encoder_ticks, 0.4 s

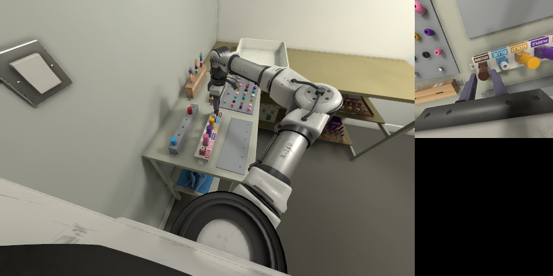R joints 31 104 -94 86 -76 87 148, 795 124 91, 0 0 -100, -100 5 0, 32. Torso joints 540. Camera 242 20 544, 59 16 -79, 27 -96 0
2399,3231,979,3030,1185,3038,3728,32,540

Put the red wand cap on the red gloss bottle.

2363,3214,1027,3035,1166,3082,3249,32,540
